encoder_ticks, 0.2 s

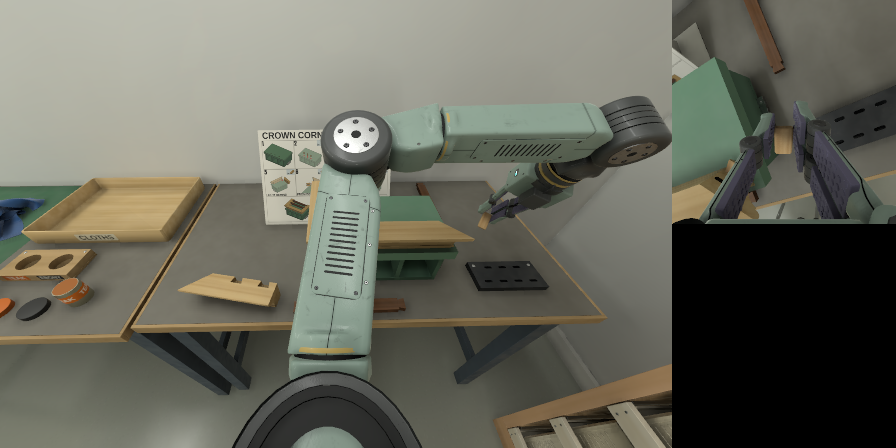R joints 5 115 85 93 89 100 -66, 623 -405 1000, 42 7 -90, -45 -85 -27, 19. Torso joints 618. Base. Camera 238 -7 1352, 72 -6 -69, -8 -100 0
2102,3355,3020,3107,3062,3190,1295,19,618,0,0,2048

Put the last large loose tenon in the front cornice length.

2067,3338,2987,3029,2973,3239,1456,0,618,0,0,2048
